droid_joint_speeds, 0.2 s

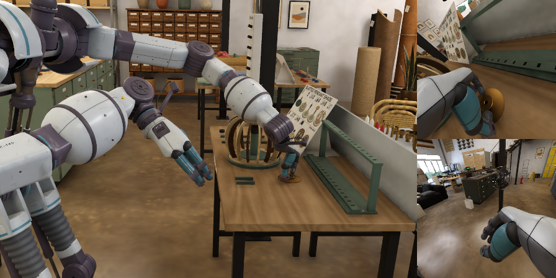R joints 61 55 -58 137 18 -104 136, 607 -225 1063, 53 25 -81, 44 -90 0, 15, tips 21 40 154, 33 75 155, 9 75 155. L joints 95 40 -111 71 56 -77 120, 809 425 827, -1 0 -100, -26 -97 0, 29, tips 24 -24 133, 24 -92 135, 8 -54 93. Torso joints 530. Base. Camera 827 -1150 1437, -20 94 -29, 98 22 2

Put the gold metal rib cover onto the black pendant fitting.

[0.00, -0.01, 0.00, -0.01, 0.00, 0.00, 0.00, 0.88, 0.000, 0.000, 0.000, 0.000, 0.000, 0.000, 0.000, 0.000, 0.000, -0.04, -0.03, -0.01, -0.05, -0.01, 0.04, 0.01, 0.76, 0.000, 0.000, 0.000, 0.000, 0.000, 0.000, 0.000, 0.000, 0.000, 0.000, 0.000, 0.000, 0.00]
